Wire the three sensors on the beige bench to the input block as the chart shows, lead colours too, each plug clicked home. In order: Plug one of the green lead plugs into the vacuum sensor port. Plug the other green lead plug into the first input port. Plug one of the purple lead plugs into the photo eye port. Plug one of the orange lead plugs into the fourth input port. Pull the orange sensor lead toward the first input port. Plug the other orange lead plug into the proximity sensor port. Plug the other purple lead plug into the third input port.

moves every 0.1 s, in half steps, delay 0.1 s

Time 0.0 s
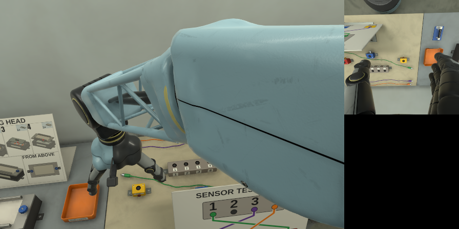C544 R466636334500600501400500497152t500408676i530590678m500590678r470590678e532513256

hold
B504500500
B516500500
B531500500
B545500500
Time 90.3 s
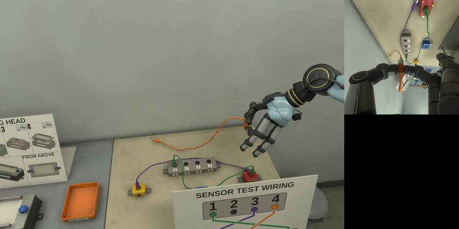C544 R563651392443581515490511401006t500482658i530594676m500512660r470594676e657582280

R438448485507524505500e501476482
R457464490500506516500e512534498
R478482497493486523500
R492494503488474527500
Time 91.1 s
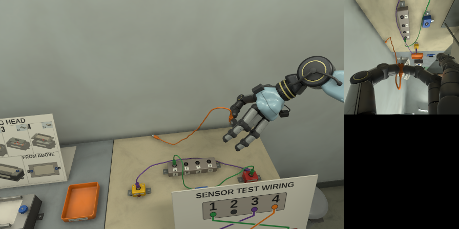C544 R548638389429570508491503400006t500483659i530594676m500512661r470594676e658598285

R498500502492484511500
hold
R500500500500498502500t500518487i500499501m500472481r500499500
Rt500515490i500496502m500477486r500496502
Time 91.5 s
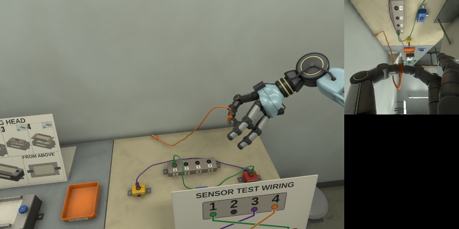C544 R548638389423563495504497400006t500483659i530594676m500512661r470594676e655607291

Rt500512492i500494503m500482490r500494502
Rt500510493i500497501m500485491r500497501
Ri500501500r500501500
Ri500503499r500504499
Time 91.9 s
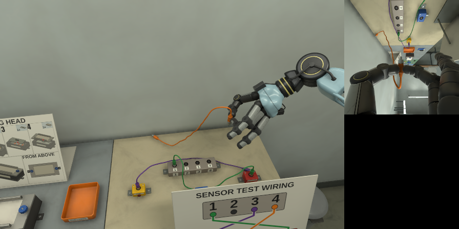C544 R548638389422563495504497400006t500483659i530590678m500512661r470589678e655607291

hold
hold
Ri500502499m500484491r500501499
hold
R494488501
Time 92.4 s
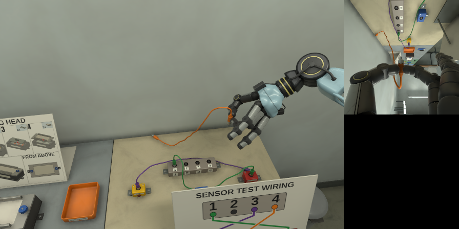C544 R548639389422563495504497400006t500483659i530593677m500512661r470593677e655607291

R486472502
R475454506500498500500
R466438509
R460430512500498500500
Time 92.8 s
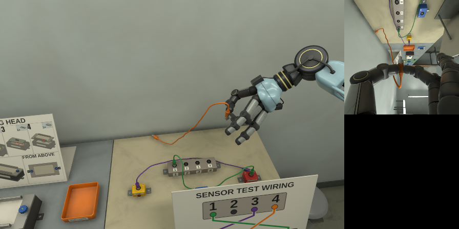C544 R544632390422563494505496400006t500483659i530594677m500512661r470594676e654604293

R456426514500498500500m500484490r500501500
R453428515500496500500t500512493m500482489
R453428517t500510493m500484490
R453430517500498500500r500499500
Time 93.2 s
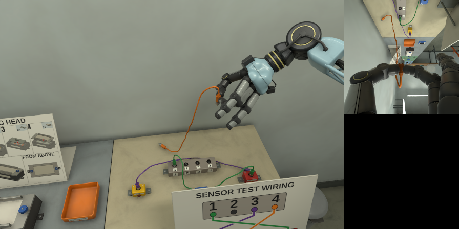C544 R535616393423563492507496400006t500483659i530594677m500512661r470595676e648595300

R451430517500498500500
R447434519500496500500
R445436520
R447446521502498502500
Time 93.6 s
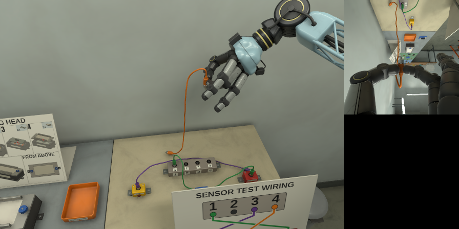C544 R524602397423564490509496400006t500483659i530594677m500512661r470594676e639586307

R451454519502498502500
R462466515t500511493m500483490r500501500
R474476510500498500500t500510494m500484491
R487488504
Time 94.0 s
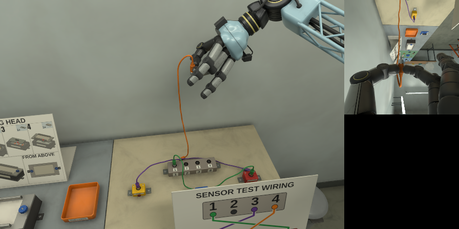C544 R515593400423563489511496401006t500483659i530594677m500512661r470594676e631580314

R496496501m500484490
hold
hold
hold
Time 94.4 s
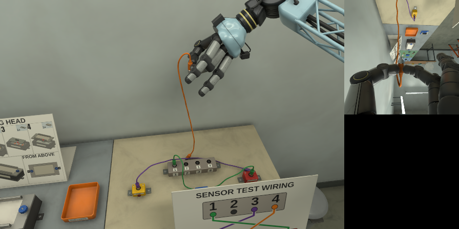C544 R514592400423563489511496401006t500483659i530594677m500512661r470595676e629580315

hold
hold
hold
hold
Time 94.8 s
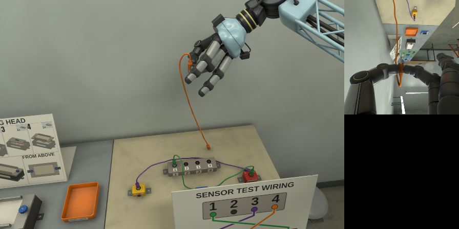C544 R514592400423563489511496401006t500483659i530594677m500512661r470595676e629580315

hold
hold
hold
hold
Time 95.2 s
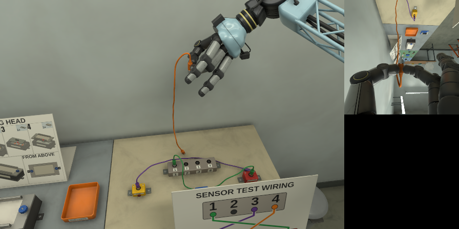C544 R514592400423563489511496401006t500483659i530594677m500512661r470595676e629580315

hold
hold
hold
hold
